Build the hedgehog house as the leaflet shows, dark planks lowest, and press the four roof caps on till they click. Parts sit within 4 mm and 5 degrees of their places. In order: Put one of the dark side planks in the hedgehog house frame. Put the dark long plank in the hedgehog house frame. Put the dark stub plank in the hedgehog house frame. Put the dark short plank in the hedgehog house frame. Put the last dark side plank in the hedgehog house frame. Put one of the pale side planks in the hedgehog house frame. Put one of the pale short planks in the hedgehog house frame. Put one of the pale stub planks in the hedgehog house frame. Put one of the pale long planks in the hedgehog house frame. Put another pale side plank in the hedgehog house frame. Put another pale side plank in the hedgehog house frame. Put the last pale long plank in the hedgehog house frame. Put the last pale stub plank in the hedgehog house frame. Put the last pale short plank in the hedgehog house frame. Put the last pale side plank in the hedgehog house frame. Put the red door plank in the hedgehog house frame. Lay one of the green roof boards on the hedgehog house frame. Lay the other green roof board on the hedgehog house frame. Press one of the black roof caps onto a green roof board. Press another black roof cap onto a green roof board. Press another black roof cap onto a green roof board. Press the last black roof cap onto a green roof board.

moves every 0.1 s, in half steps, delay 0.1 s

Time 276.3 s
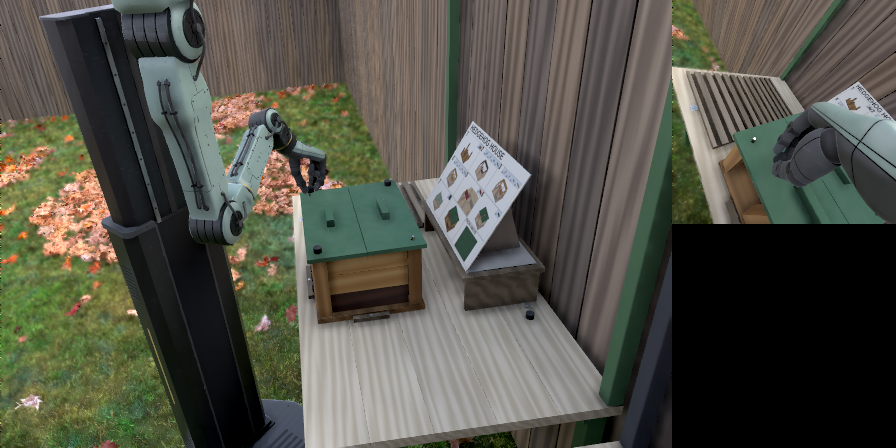C530 R463661599500600499574500568012t519540649i531569650m508572650r487552568e422631498

R491518565502472500500
R495530540502482500500
R498528518502492500500
R499514504
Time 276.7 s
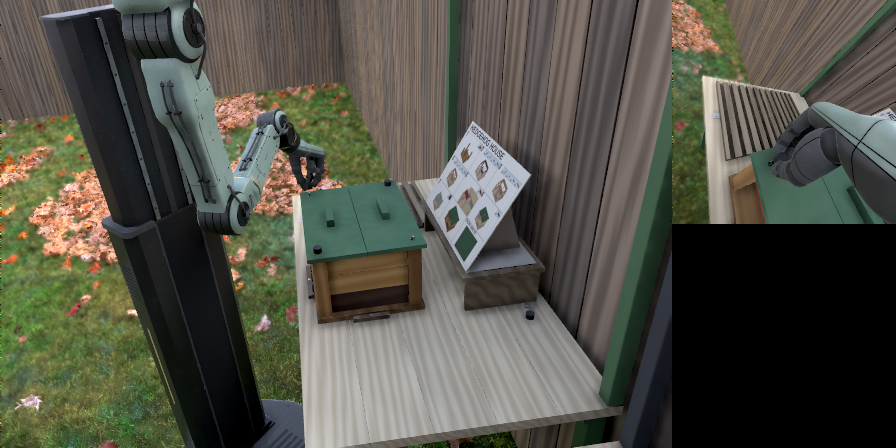C530 R461666610501600499563500578012t519540649i531569650m508572650r487552568e423631503

R500502500
hold
hold
R500504500t503525491i498488495m499487494
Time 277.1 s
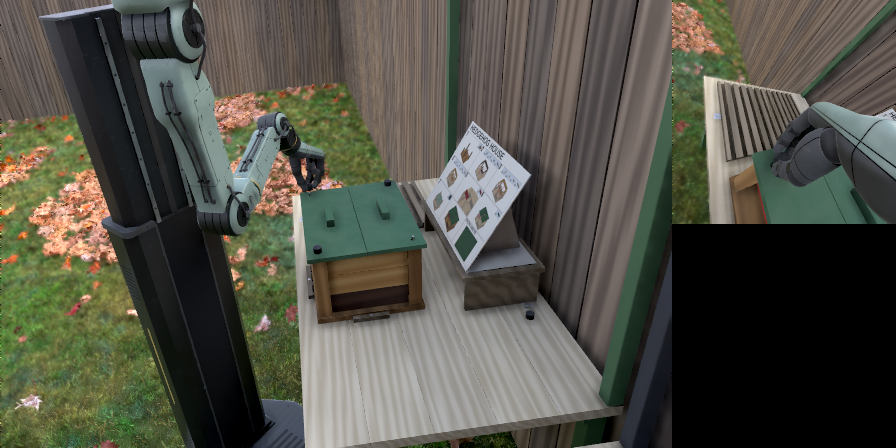C530 R461666610500600500563500578012t519540649i531569650m508572650r487552568e423631503

R498506500t503527491i498487495
R496510499t503527490m499486494
R498512500
R500512500
